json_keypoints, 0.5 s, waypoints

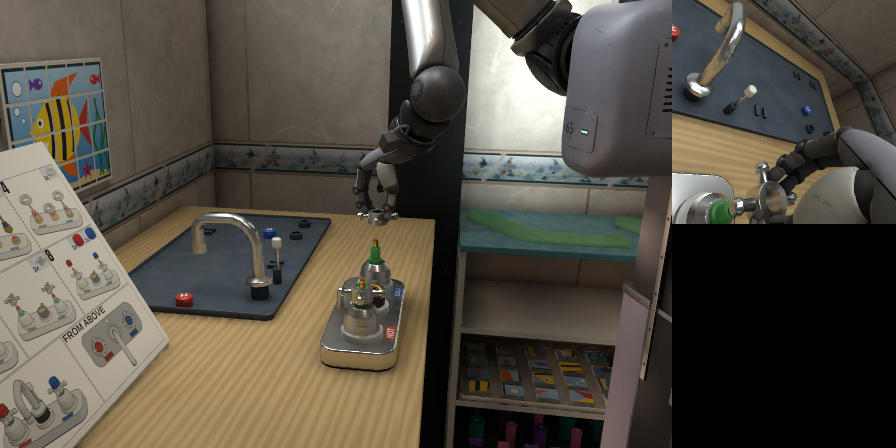R 376 -88 147, 0 0 -100, 53 -85 0, 24, tips 12 21 104, 19 58 105, 5 58 105, -9 36 46. Base. Camera 544 784 396, -12 -95 -29, -99 12 1
{"arm": {"points": [375.8, -87.9, 266.9, 364.0, -69.4, 146.9, 387.2, -106.7, 146.9], "thumb": [11.6, 21.0, 104.2], "index": [19.2, 57.5, 105.2], "middle": [5.2, 57.5, 104.7], "ring": [-8.9, 36.2, 46.5]}, "base": [0.0, 0.0, 0.000]}

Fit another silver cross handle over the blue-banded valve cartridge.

{"arm": {"points": [383.8, -101.8, 247.2, 372.3, -78.0, 129.3, 386.6, -102.9, 126.4], "thumb": [14.5, 40.0, 98.2], "index": [18.4, 48.5, 102.8], "middle": [4.2, 49.6, 101.7], "ring": [-8.8, 36.2, 46.4]}, "base": [0.1, 0.0, 0.000]}
